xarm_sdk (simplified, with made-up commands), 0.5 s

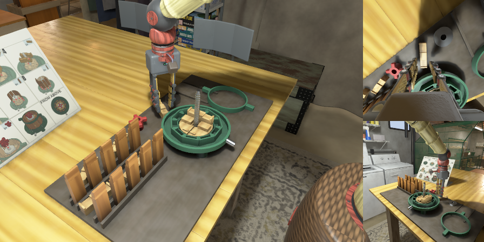R 681 44 70, 0 0 -100, -43 -90 0, 36. Camera 196 548 558, 49 -60 -63, -76 -64 2
arm.set_servo_cartesian([681.2, 44.2, 70.4, -179.8, 0.0, -25.2])
arm.set_gripper_position(235)

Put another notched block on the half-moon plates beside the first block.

arm.set_servo_cartesian([681.6, 44.0, 64.4, -179.8, 0.0, -25.3])
